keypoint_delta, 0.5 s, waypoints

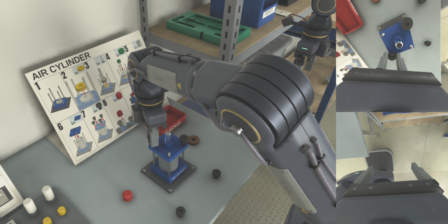R 410 443 738, 0 100 0, 67 0 74, 110. L -48 513 531, 0 100 0, 34 0 -94, 24. Base. Camera 650, -1 62 78, 100 1 0

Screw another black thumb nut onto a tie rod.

R500500500500501501500500501 L500500500479500522522500478 B500500500
